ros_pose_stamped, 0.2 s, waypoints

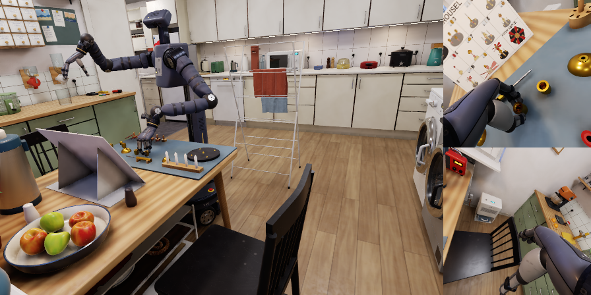R 607 -61 1187, 0 0 -100, 100 0 0, 96, tips 15 -12 123, 21 106 124, 4 106 125, -13 107 122, -28 104 102. L 400 418 783, 0 0 -100, -92 -38 0, 19, tips 15 -30 124, 24 -64 126, 6 -63 125, -10 -40 63, -21 -39 57. Base. Camera 719 1752 1270, -48 -80 -35, -84 53 -7
right_pose: {position: {x: 0.6072, y: -0.0611, z: 1.1871}, orientation: {x: -0.707, y: -0.707, z: 0.001, w: 0.000}}
right_gripper: {position: 0.0960}
right_thumb: {thumb_x: 0.0149, thumb_y: -0.0121, thumb_z: 0.1231}
right_index: {index_x: 0.0211, index_y: 0.1056, index_z: 0.1242}
right_middle: {middle_x: 0.0039, middle_y: 0.1063, middle_z: 0.1253}
right_ring: {ring_x: -0.0125, ring_y: 0.1067, ring_z: 0.1216}
right_little: {little_x: -0.0282, little_y: 0.1044, little_z: 0.1022}
left_pose: {position: {x: 0.4004, y: 0.4180, z: 0.7834}, orientation: {x: 0.832, y: -0.555, z: -0.001, w: 0.001}}
left_gripper: {position: 0.0190}
left_thumb: {thumb_x: 0.0150, thumb_y: -0.0299, thumb_z: 0.1242}
left_index: {index_x: 0.0236, index_y: -0.0644, index_z: 0.1257}
left_middle: {middle_x: 0.0061, middle_y: -0.0635, middle_z: 0.1253}
left_ring: {ring_x: -0.0097, ring_y: -0.0399, ring_z: 0.0632}
left_little: {little_x: -0.0212, little_y: -0.0392, little_z: 0.0566}
base: {forward: 0.0000, left: 0.0000, turn_left: 0.000}

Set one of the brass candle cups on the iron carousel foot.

right_pose: {position: {x: 0.6074, y: -0.0610, z: 1.1871}, orientation: {x: -0.707, y: -0.707, z: 0.001, w: 0.000}}
left_pose: {position: {x: 0.3962, y: 0.4234, z: 0.7990}, orientation: {x: 0.833, y: -0.554, z: -0.001, w: 0.001}}
left_gripper: {position: 0.0044}
left_thumb: {thumb_x: 0.0159, thumb_y: -0.0382, thumb_z: 0.1218}
left_index: {index_x: 0.0227, index_y: -0.0588, index_z: 0.1241}
left_middle: {middle_x: 0.0060, middle_y: -0.0599, middle_z: 0.1238}
left_ring: {ring_x: -0.0097, ring_y: -0.0399, ring_z: 0.0602}
left_little: {little_x: -0.0201, little_y: -0.0392, little_z: 0.0551}
